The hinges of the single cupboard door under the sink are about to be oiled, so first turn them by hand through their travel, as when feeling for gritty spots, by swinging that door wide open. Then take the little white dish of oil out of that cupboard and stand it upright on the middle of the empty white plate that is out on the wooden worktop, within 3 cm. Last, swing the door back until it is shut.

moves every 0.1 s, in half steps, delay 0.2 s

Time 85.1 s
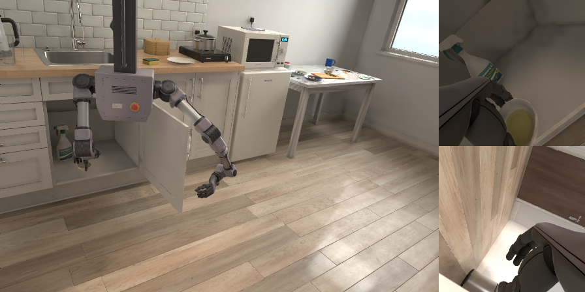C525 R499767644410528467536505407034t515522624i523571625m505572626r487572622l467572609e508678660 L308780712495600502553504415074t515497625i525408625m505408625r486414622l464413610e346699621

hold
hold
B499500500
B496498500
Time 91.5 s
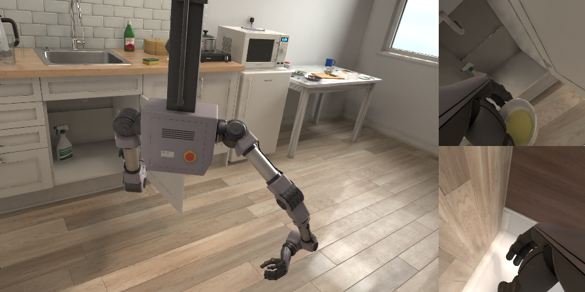C525 R579767504406528481521505402034t515522624i523571625m505572626r487572622l467572609e590678519 L392734679495600502559504419074t515498624i525408625m505409626r486414622l464413610e421714583

L496414562
L496414558
L495412555
L495408553
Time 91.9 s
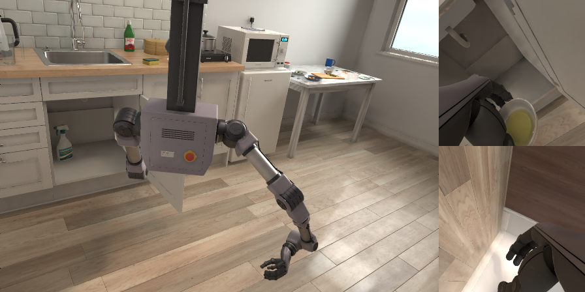C525 R579767504406528481521505402034t515522624i523571625m505572626r487572622l467572609e590678519 L391716692495600502559505420074t515498624i525408625m505409626r486414622l464413610e420707601

L494408550
L493404547
L494404543500502500500
L494404538
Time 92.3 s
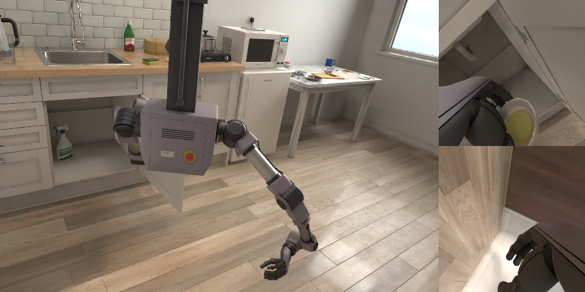C525 R579767504406528481521505402034t515522624i523571625m505572626r487572622l467572609e590678519 L390695703495600502559505420074t515498624i525408625m505409626r486414622l464413610e419695618

L495400536500502500500
L494400534500504500500
L493400531
L493398528500504500500
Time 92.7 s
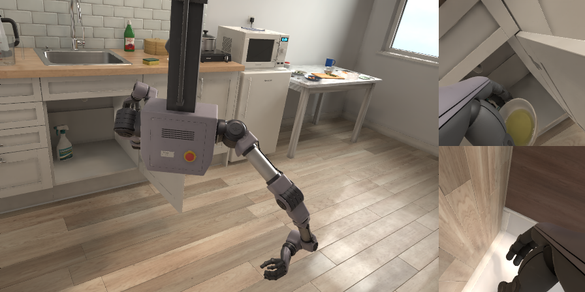C525 R579767504406528481521505402034t515522624i523571625m505572626r487572622l467572609e590678519 L389674711495600502558504419074t515498624i525408625m505409626r486414622l464413610e417679631

L493398524502504501500
L492394518502506501500
L493396517500506500500
L493396512500506500500
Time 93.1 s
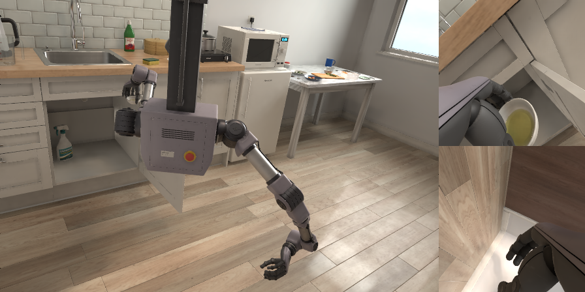C525 R579767504406528481521505402034t515522624i523571625m505572626r487572622l467572609e590678519 L387651716495600502555505417074t515498624i525408625m505409626r486414622l464413610e416661640

L492394509502508501500
L492394505502508501500
L493396500500508500500
L493396496500510500500
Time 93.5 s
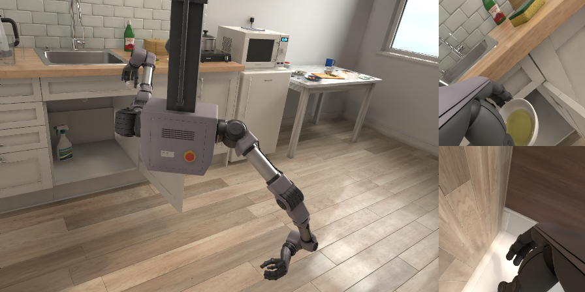C525 R579767504406528481521505402034t515522624i523571625m505572626r487572622l467572609e590678519 L386628719494600503550505414074t515498624i525408625m505409626r486414622l464413610e414641645

L493396491500510500500
L495398488501510498500
L496402484503512499500
L497418482502510501500
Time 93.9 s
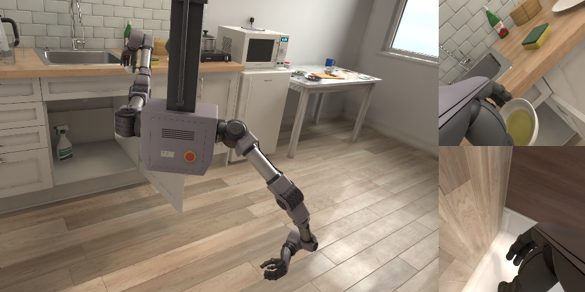C525 R579767504406528481521505402034t515522624i523571625m505572626r487572622l467572609e590678519 L384606717495600502544504410074t515498624i525408625m505409626r486414622l464413610e413619644

L497434482500508500500
L498458487500506500500
L498472492
hold
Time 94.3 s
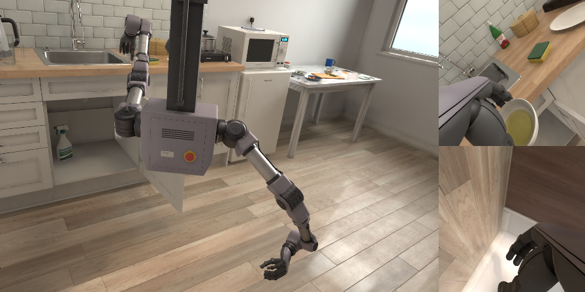C525 R579767504406528481521505402034t515522624i523571625m505572626r487572622l467572609e590678519 L384591713495600503538505408074t515498624i525408625m505409626r486414622l464413610e412605641

hold
L500500500
hold
hold
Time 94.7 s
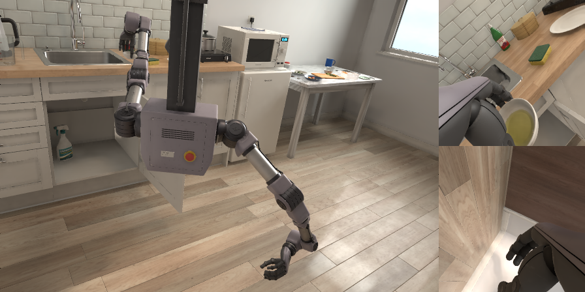C525 R579767504406528481521505402034t515522624i523571625m505572626r487572622l467572609e590678519 L384590713495600503538505407074t515498624i525408625m505409626r486414622l464413610e412604640

hold
hold
hold
hold
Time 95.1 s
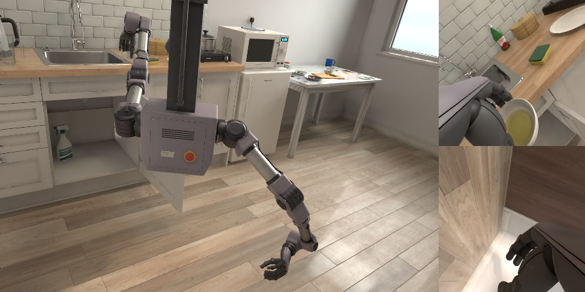C525 R579767504406528481521505402034t515522624i523571625m505572626r487572622l467572609e590678519 L383590713495600503538505407074t515498624i525408625m505409626r486414622l464413610e412604640

hold
hold
hold
hold
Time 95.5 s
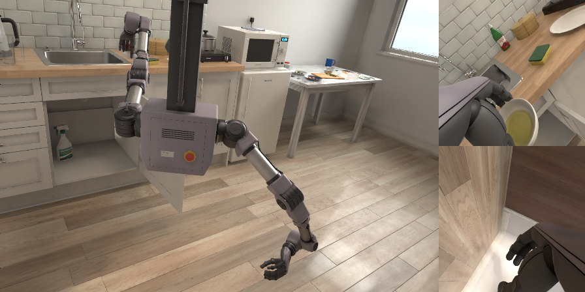C525 R579767504406528481521505402034t515522624i523571625m505572626r487572622l467572609e590678519 L384590713495600503538505407074t515498624i525408625m505409626r486414622l464413610e412604640

hold
hold
hold
hold
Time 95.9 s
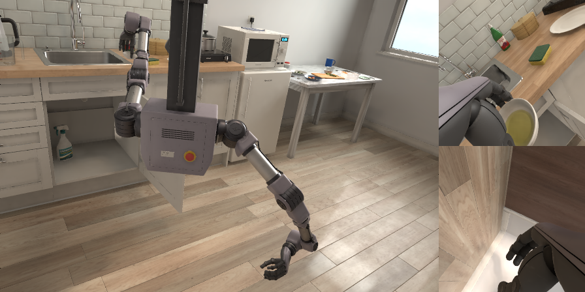C525 R579767504406528481521505402034t515522624i523571625m505572626r487572622l467572609e590678519 L384590713495600503538505407074t515498624i525408625m505409626r486414622l464413610e412604640

hold
B504498500
B510494499
B519489499
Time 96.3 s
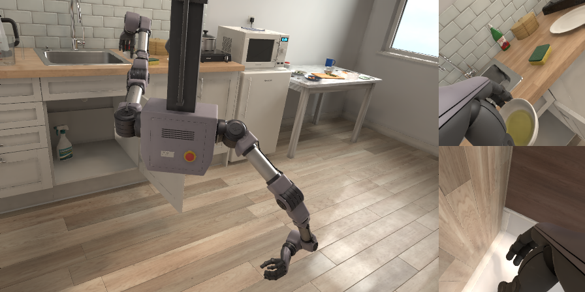C525 R579767504406528481521505402034t515522624i523571625m505572626r487572622l467572609e591678519 L384590713495600503538505407074t515498624i525408625m505409626r486414622l464413610e412604641

B527485498
B534480498
B541476497
B546473497
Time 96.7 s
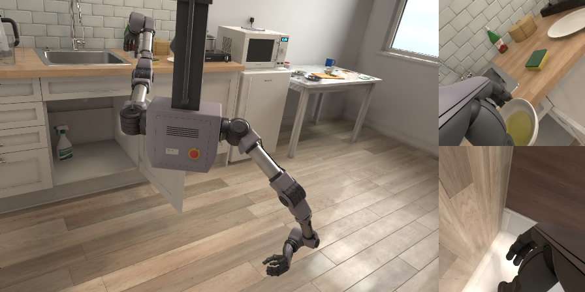C525 R587767517406528481521505402034t515522624i523571625m505572626r487572622l467572609e597678529 L392590727495600503537505407074t515498624i525408625m505409626r486414622l464413610e419604652

B550471496
B555468496
B558467496
B559466496
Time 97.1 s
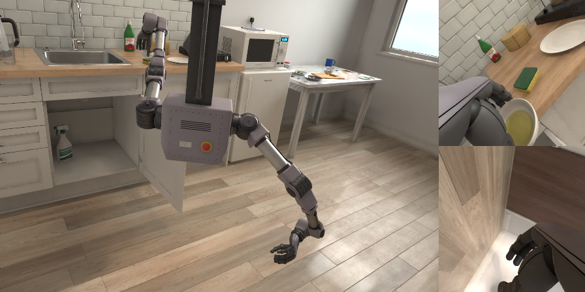C525 R598767535406528482520505402034t515522624i523571625m505572626r487572622l467572609e609678549 L406590747495600503536505407074t515498624i525408625m505409626r486414622l464413610e433604674

B559466496
B558467496
B557467496
B555468496
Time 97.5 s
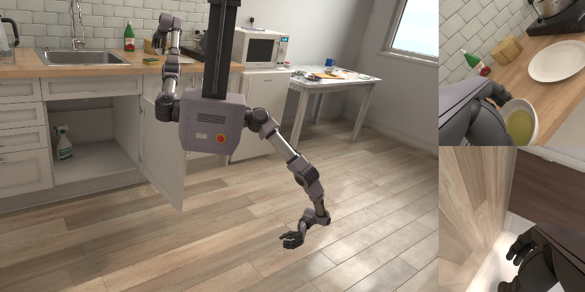C525 R613767560406528483519505402034t515522624i523571625m505572626r487572622l467572609e625678573 L424590774495600504535505406074t515498624i525408625m505409626r486414622l464413610e449604700

B551471497
B547473497
B541476497
B534480498
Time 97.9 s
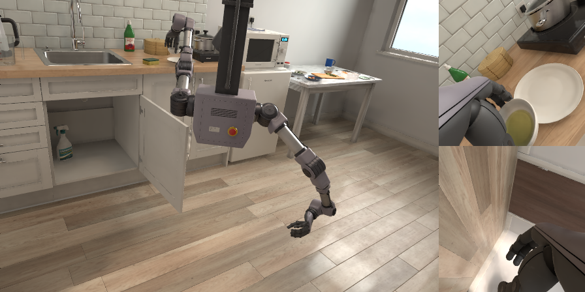C525 R627767581405528484518505402034t515522624i523571625m505572626r487572622l467572609e638678595 L439590797495600504534505406074t515498624i525408625m505409626r486414622l464413610e465604723

B528484498
B520488499
B512493499
L498500496
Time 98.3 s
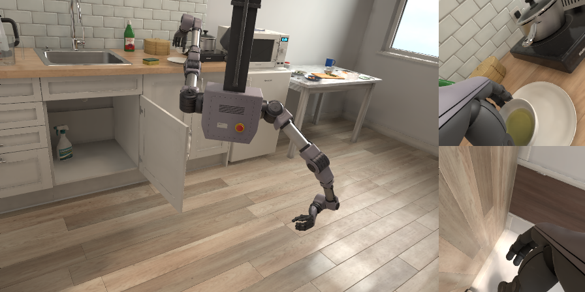C525 R635767593405528485517505402034t515522624i523571625m505572626r487572622l467572609e646678606 L449590810495600504533505406074t515498624i525408625m505409626r486414622l464413610e473604736

hold
hold
hold
hold
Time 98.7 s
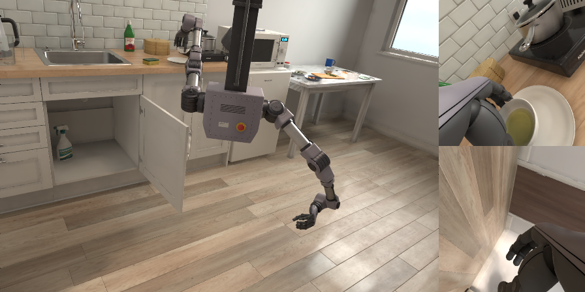C525 R634767593405528485517505402034t515522624i523571625m505572626r487572622l467572609e647678607 L449590810495600503533505406074t515498624i525408625m505409626r486414622l464413610e474604737

hold
hold
hold
hold
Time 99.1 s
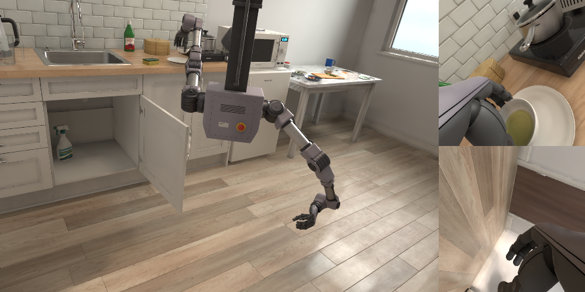C525 R635767594405528485517505402034t515522624i523571625m505572626r487572622l467572609e647678607 L449590811495600504533505406074t515498624i525408625m505409626r486414622l464413610e474604737

hold
hold
hold
hold
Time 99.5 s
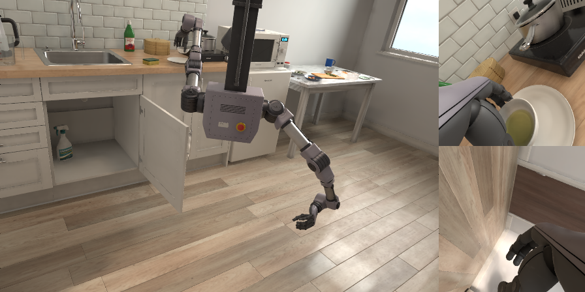C525 R635767593405528485517505402034t515522624i523571625m505572626r487572622l467572609e647678607 L449590811495600504533505406074t515498624i525408625m505409626r486414622l464413610e474604737

hold
hold
L500504504500504500500
L498510508500510500500
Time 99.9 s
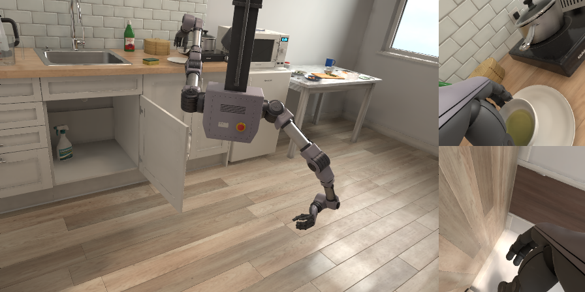C525 R635767593405528485517505402034t515522624i523571625m505572626r487572622l467572609e647678607 L449590811495600504533505406074t515498624i525408625m505409626r486414622l464413610e474604737

L495518516500518500500
L496526523500526500500
L494536529500532500500
L492540533500536500500
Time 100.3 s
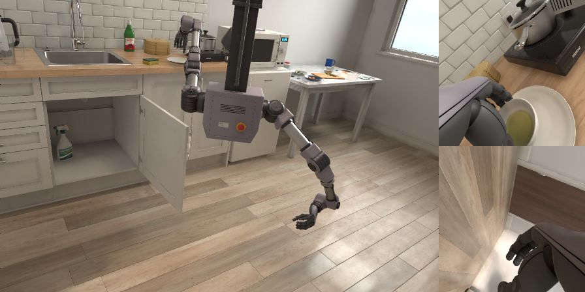C525 R635767593405528485517505402034t515522624i523571625m505572626r487572622l467572609e647678607 L448594814496600504521505402074t515498624i525408625m505409626r486414622l464413610e471606737

L492540533500536500500
L494538529501534498500
L495532520501524498500t503480500i499514501m500506499
L496528514500516500500
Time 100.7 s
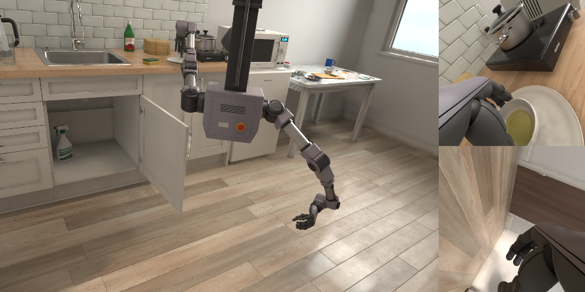C525 R635767593405528485517505402034t515522624i523571625m505572626r487572622l467572609e647678607 L447603821497600505494504400074t515498624i525408625m505409626r486414622l464413610e467607737

L498524508
L499520502
L500512500
L500506500
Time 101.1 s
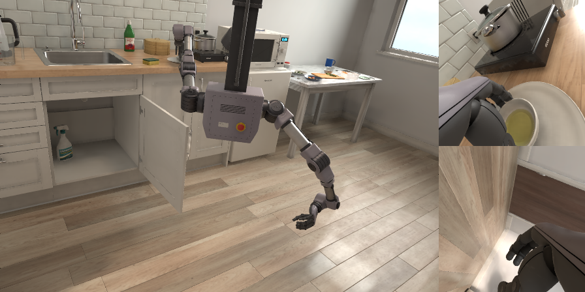C525 R635767593405528485517505402034t515522624i523571625m505572626r487572622l467572609e647678607 L447608823497600505487504401074t516498624i525408626m505409625r486414622l464413610e465610738

hold
L500504500500502500500
hold
hold
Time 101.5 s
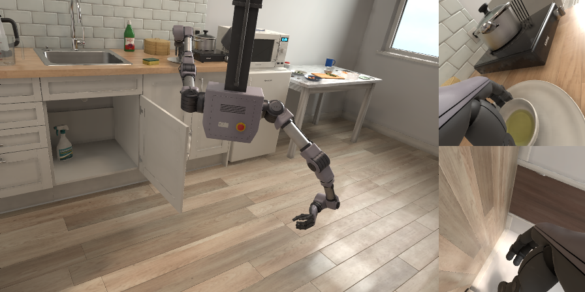C525 R635767593405528485517505402034t515522624i523571625m505572626r487572622l467572609e647678607 L447609823497600505487504401074t516498624i525408626m505409625r486414622l464413610e465611738

Lt500480500
hold
hold
hold
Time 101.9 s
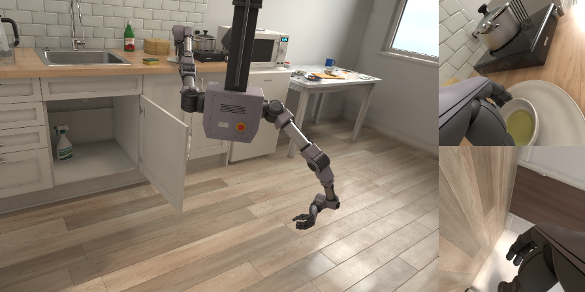C525 R635767593405528485517505402034t515522624i523571625m505572626r487572622l467572609e647678607 L447609823498600505486504401074t516498624i525408626m505409625r486414622l464413610e465611738

hold
hold
hold
hold
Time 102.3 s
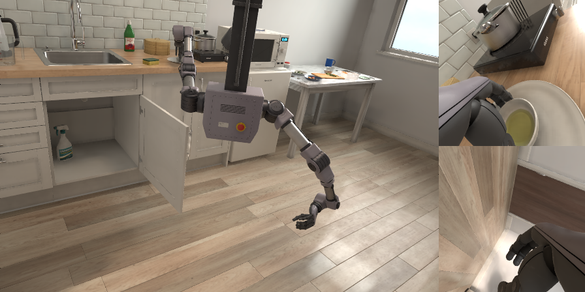C525 R635767593405528485517505402034t515522624i523571625m505572626r487572622l467572609e647678607 L447609823498600505486504401074t515498624i525408626m505409625r486414622l464413610e465611738

hold
hold
Lt501487501i499509501m500503500
Lt500497500i500502500m500501500
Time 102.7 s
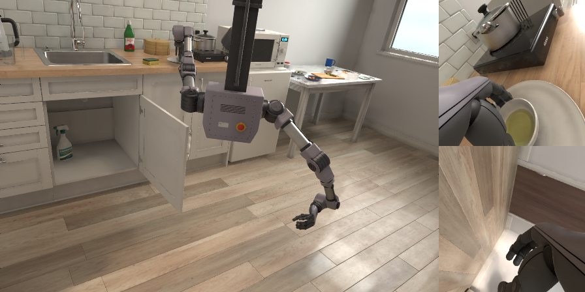C525 R635767593405528485517505402034t515522624i523571625m505572626r487572622l467572609e647678607 L447609823498600505486504401074t515498624i525408626m505409625r486414622l464413610e465611738

Lt500501500i500499500m500499500
Lr500499500l500499500
Lm500499500r500498500l500498500
Lt500501500i500499500m500499500
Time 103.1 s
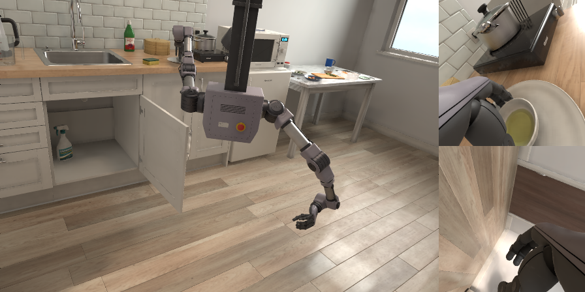C525 R635767593405528485517505402034t515522624i523571625m505572626r487572622l467572609e647678607 L447609823498600505486504401078t515500624i525406625m505408625r486414622l464413610e465611738

Lt500503500i500497500m500496500r500496500l499497499
Lt500507500i501492500m500492500r499490500l498491496
Lt500509499i501492499m500490500r499488500
Lt500508499i501493499m500491500r499487500l498489495
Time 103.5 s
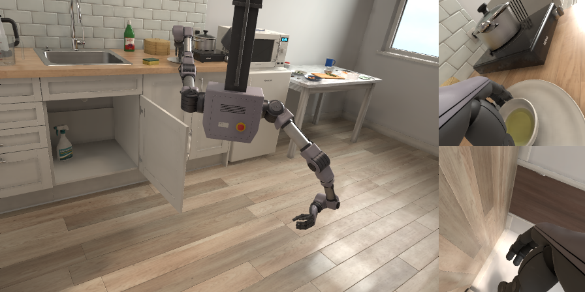C525 R635767593405528485517505402034t515522624i523571625m505572626r487572622l467572609e647678607 L447609823498600505486504401087t515504624i525401626m505403625r485408622l463409609e465612738

Lr499491500
hold
Lm500499500r500498500l499497498
hold
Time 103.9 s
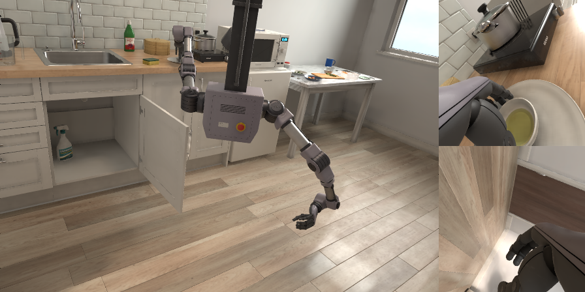C525 R635767593405528485517505402034t515522624i523571625m505572626r487572622l467572609e647678607 L447609823498600505486504401096t515512623i526394624m505394625r484394622l461399604e465612738

hold
hold
hold
hold
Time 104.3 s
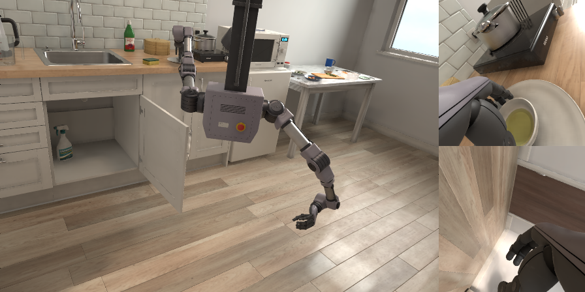C525 R635767593405528485517505402034t515522624i523571625m505572626r487572622l467572609e647678607 L447609823498600505486504401096t515512623i526394624m505394625r484394622l461401605e465612738

L500498500
L500492500
L501480503503500499500
L501462503505500499500
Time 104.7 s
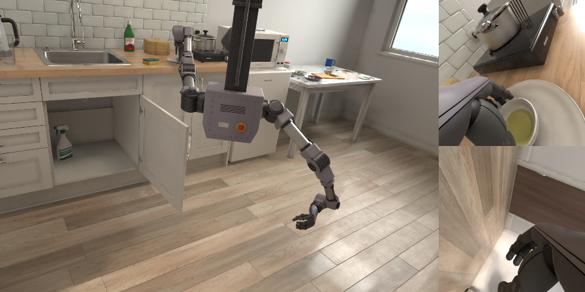C525 R635767593405528485517505402034t515522624i523571625m505572626r487572622l467572609e647678607 L447609823498600505486504401096t515512623i526394624m505394625r484394622l461401605e465611738

L499448497506498501500
L497442489508488507500
L496450484506474513500
L496466475510462515500
